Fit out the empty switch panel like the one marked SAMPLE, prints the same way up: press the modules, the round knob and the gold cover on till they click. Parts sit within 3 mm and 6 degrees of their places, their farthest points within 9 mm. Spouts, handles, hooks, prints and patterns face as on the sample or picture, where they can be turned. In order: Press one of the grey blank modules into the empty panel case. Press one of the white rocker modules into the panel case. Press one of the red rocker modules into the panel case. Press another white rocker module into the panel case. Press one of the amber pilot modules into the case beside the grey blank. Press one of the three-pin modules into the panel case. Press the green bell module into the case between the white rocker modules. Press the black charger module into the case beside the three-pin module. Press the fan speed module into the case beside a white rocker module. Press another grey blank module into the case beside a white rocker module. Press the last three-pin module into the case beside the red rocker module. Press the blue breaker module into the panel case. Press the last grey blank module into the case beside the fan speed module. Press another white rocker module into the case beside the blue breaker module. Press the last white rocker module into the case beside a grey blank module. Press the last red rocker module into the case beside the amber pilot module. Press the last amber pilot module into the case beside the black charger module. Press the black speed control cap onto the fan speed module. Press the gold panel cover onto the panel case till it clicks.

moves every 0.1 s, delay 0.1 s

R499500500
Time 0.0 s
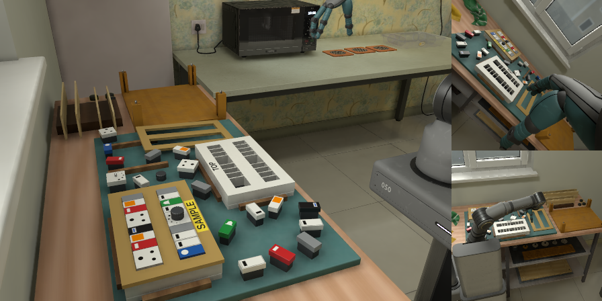C528 R571546499500600500407500464081t513490603i518589604m503590605e639505448

Rm500499500
Ri498500500m500484499
Ri496500500m500463488
Ri496500500m501452468
Ri497500500m502463463
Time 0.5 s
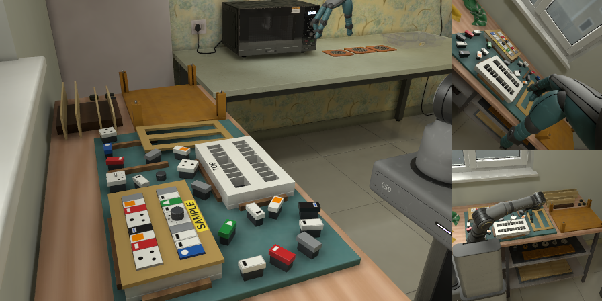C528 R571546499500600500407499464069t513490603i515589604m504554594e639505448

Rm501483472
Rm501496487
Rm500498494
Rm500500496
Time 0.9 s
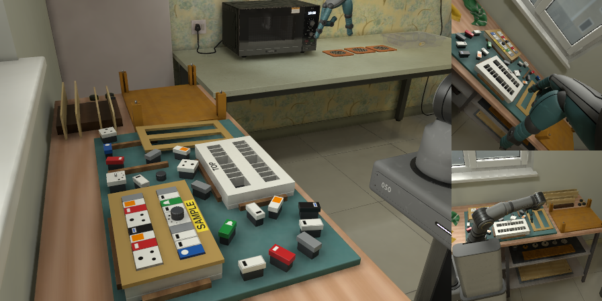C528 R571546499500600500407499464061t513489603i513589604m505537565e639505448

R497501498500501500500t500506501i500495501m500500497
R493504495500502500500t500511501i500489501
R486509490500504500500t500512501i500488501
R478514484500507500500t500513500i500488500
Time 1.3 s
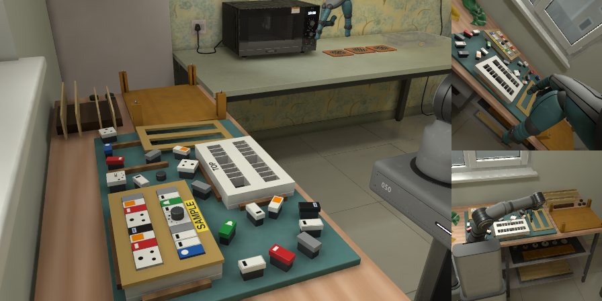C528 R569547498499600500406499466046t513499605i513579605m505537563e639504447

R469521476500510500500t500505501i500494501
R460527470500513500500t501518499i501482499m500500498
R454532465500515500500t500503500i500497500m500500499
R450535463500516500500t500515498i500488498m500500499
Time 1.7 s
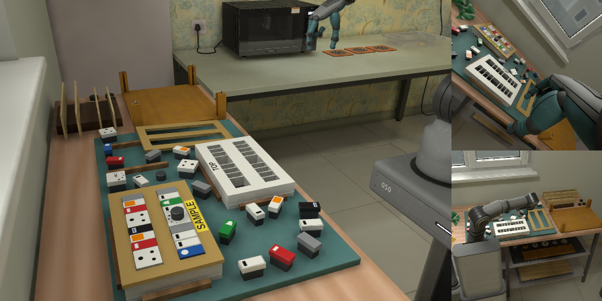C528 R558555490500600500403500478025t513513605i514564605m505537561e637503442

R449535461500517500500t499495500i499506500m500500501
R449535461500517500500i499506500
R449535461500517500500t500492500
R449536461501517500500
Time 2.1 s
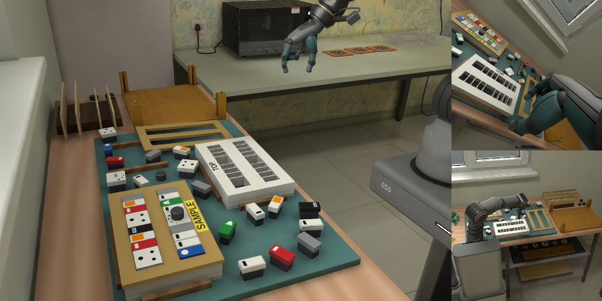C528 R543566477500600500400500496032t512509605i513570605m505537562e631501438

R449536461501517501500
R449536461500517501500
R449536461500517501500
R448535461500517501500
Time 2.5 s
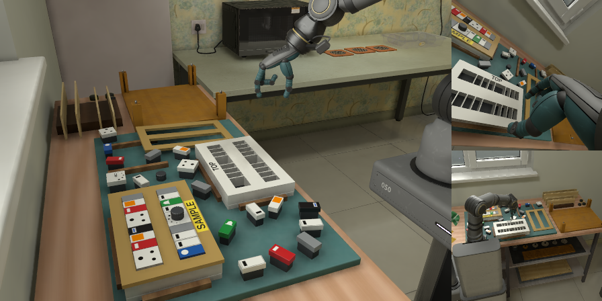C528 R527577465501600500401501515034t513508604i513571605m505537562e618499433

R448535460500517501500
R448535460500517501500
R449536460500516501500
R449536461500516501500
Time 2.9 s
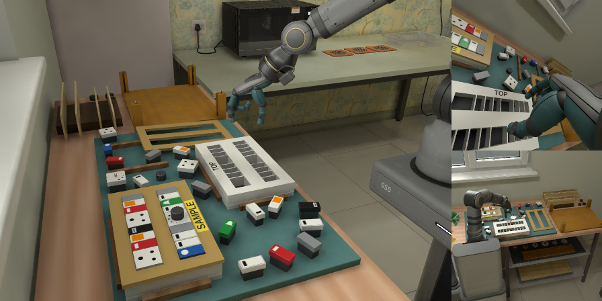C528 R511589452501600500406501534034t513508604i513571605m505537562e600503424

R450536462500516501500
R452537464500516501500
R458536468501515500500
R466534474501513500500
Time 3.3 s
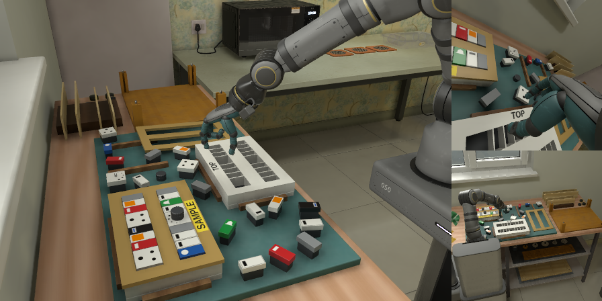C528 R496601441501600500413501550034t513508604i513571605m505537562e584514409

R477528482500510501500
R487520490500506501500e486524481
R494512496e493514489
Re497507494
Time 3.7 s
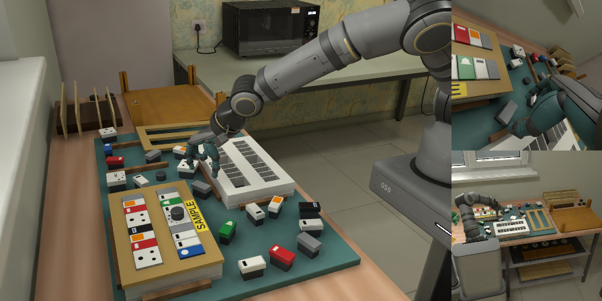C528 R490608436500600500418500557034t513508604i513571605m505537562e578524401

hold
R500500500500500500500
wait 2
R499501501500501500500
R498504501
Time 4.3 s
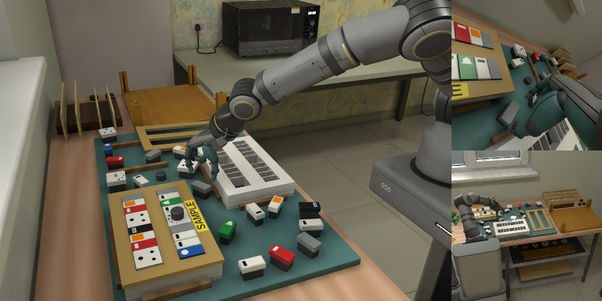C528 R490609436500600500418500558034t513508604i513571605m505537562e578524401

R497508501
R498512501
R499515500
R500517500
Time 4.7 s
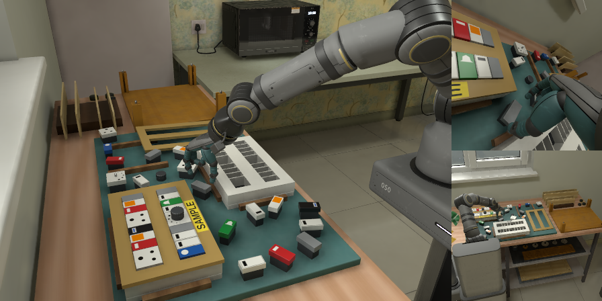C528 R489612436500600500419500558034t513508604i513571605m505537562e576526400

R500515500
R500512501
R500507501
hold
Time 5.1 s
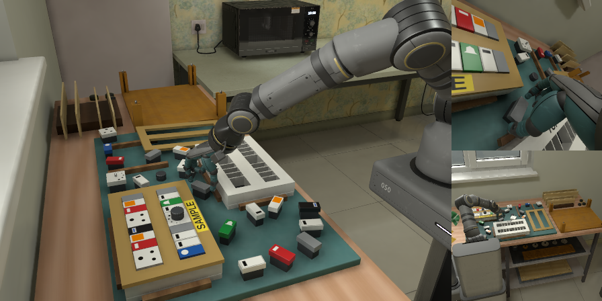C528 R489617436500600500419500558034t513508604i513571605m505537562e575528400

R500501500
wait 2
Rt500506500i500495500
hold
Rt500506500i500495500
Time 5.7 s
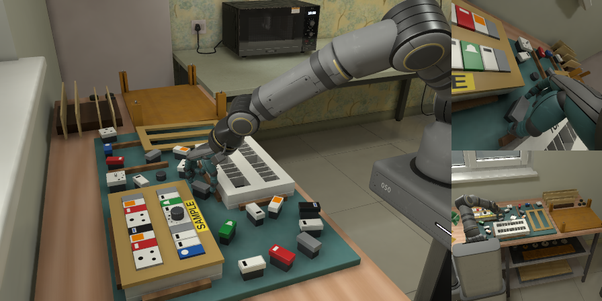C528 R489617436500600500419500558029t513511604i513568605m505537562e575528400

Rt500504500i500495500
Rt499500500i500498500
Rt500504500i501495500
Rt500510499i501490499m500500497
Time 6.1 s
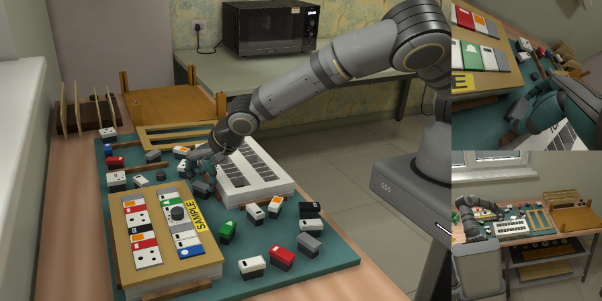C528 R489617436500600500419500558026t513512604i512566605m505537562e575528400

Rt501516498i501486498
R500497501
R500493501t502516497i502484497m500500497
R500484501
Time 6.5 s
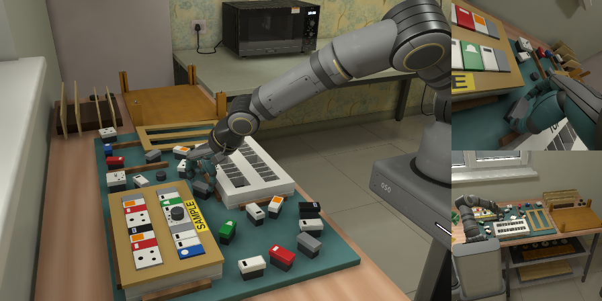C528 R489617436500600500419500558024t513514605i512565605m505537559e575528400

R500473500t501516497m500500497
R500465502500498500500m500500497
R501463507500494500500
R502470516500489500500
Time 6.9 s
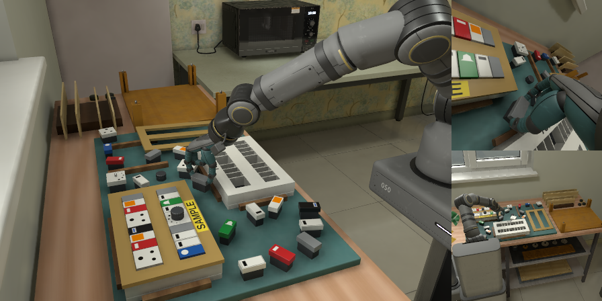C528 R489608436500600500418500557024t513515605i513565605m505537556e578523402

R504480526500483500500i501484497m500500498
R505489535499479500500
R505494539499476500500
R506496541500476500500m500501499
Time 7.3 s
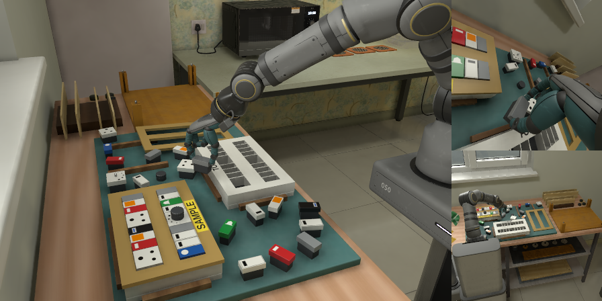C528 R490602444501600500409501542024t513515605i513565605m505537554e580515417

R506497540500476500500
R506498541500476500500
R506498541500475501500
R506498542500475501500
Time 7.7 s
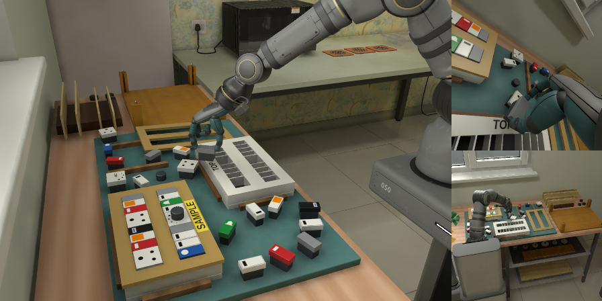C528 R492602457501600500401501516024t513515605i513565605m505538553e582513437

R506499541500475501500
R506500541500476500500
R506501540499476500500
R506502537499478500500
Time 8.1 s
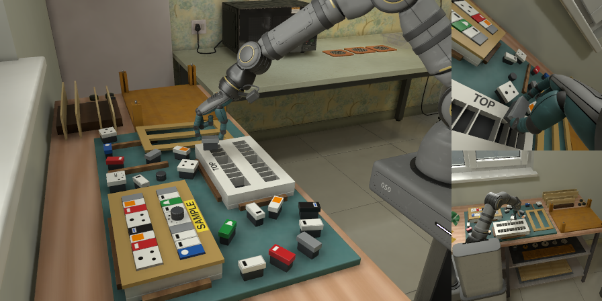C528 R494602470500600500401500489024t513515605i513565605m505538553e583517453

R505504532499481501500
R504504523500486501500
R502504514500491500500
R501503506500495500500
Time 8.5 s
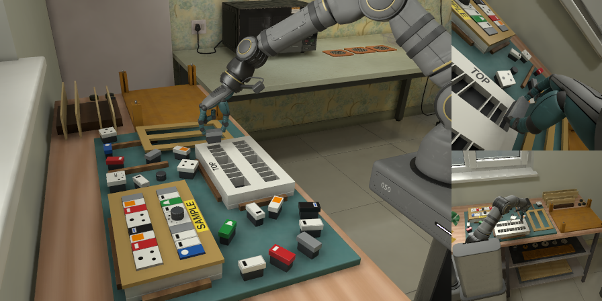C528 R495603479500600500405500469024t513515605i513565605m505538553e583523461

R500502502
hold
hold
hold
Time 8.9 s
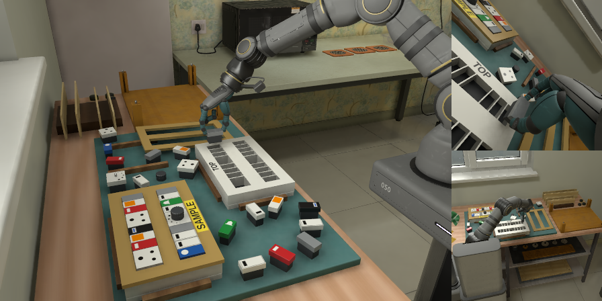C528 R495604480500600499406500466024t513515605i513565605m505538553e583523462

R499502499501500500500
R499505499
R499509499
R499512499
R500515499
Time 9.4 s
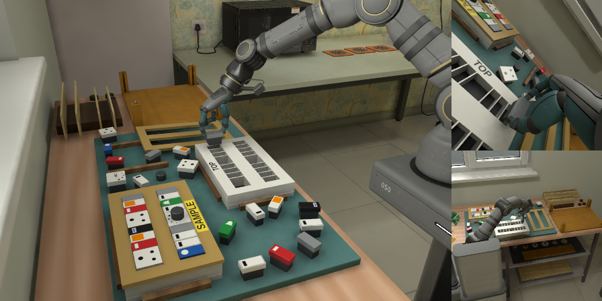C528 R495606480500600500406500466024t513515605i513565605m505538553e582524462

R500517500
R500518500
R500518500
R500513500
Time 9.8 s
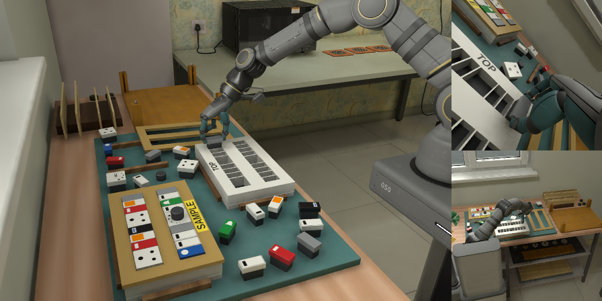C528 R495611480500600500406500466021t513516604i513562605m505538553e581527463

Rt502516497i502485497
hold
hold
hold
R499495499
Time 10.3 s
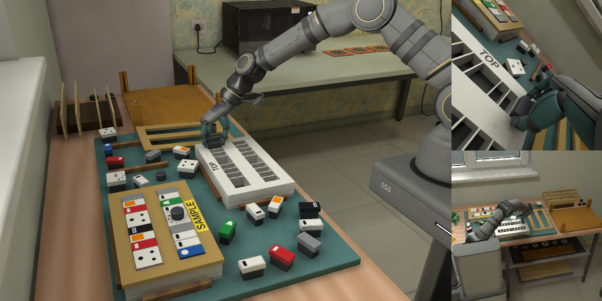C528 R495613480500600500406500466019t513518605i513561605m505538553e581528464

R499490499501500501500
R499481499
R500474499
R500473500
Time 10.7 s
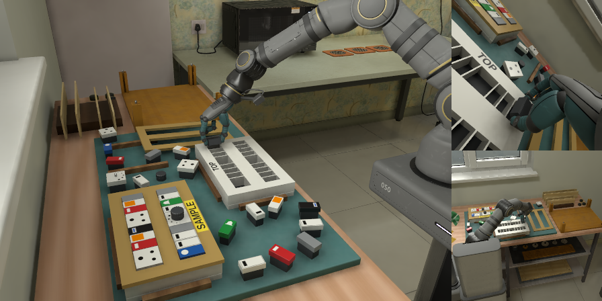C528 R495609480499600501406499466019t514518605i513561605m505538553e582525463

R500478500
hold
R500494499
hold
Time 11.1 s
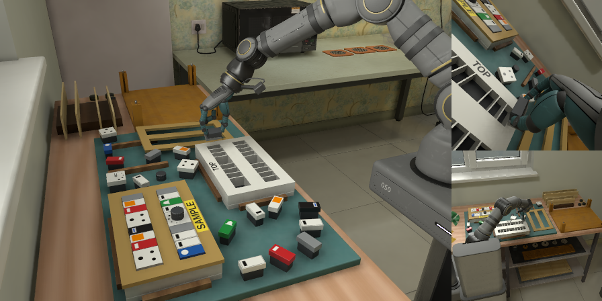C528 R495603480499600501406499466019t514518605i513561605m505538553e583523461

hold
R499499500
hold
hold
hold
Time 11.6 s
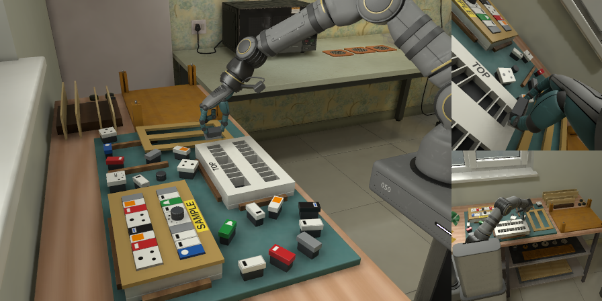C528 R495603480499600501406499466019t514518605i513561605m505538553e583523461

R500500500498500500500
R500500500497500499500
R500500501493501497500
R500500502490501496500
R500501503486502494500
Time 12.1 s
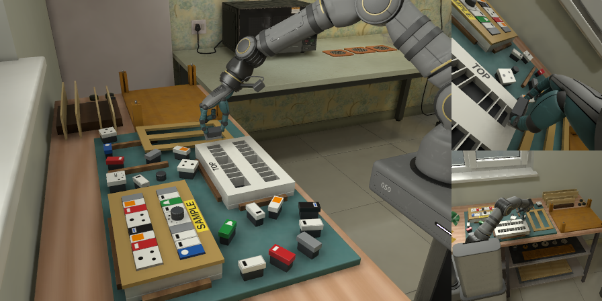C528 R495603480501600495406499467019t514518605i513561605m505538553e582525462

R500501504483502493500
R500501504481502492500
R500501504481502492500
R500501504482502493500
